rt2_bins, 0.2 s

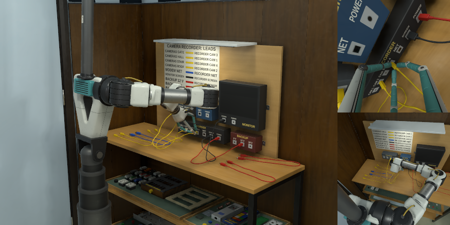R 664 -35 68, 71 0 -71, -71 0 -71, 16, tips 0 -14 200, 12 9 200, -12 8 199. Base. Camera -1025 -1635 717, 66 71 -23, 73 -68 -1

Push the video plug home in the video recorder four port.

0 119 128 130 128 128 128 232 128 128 128 129 127 128 127 127 128 128 128 128
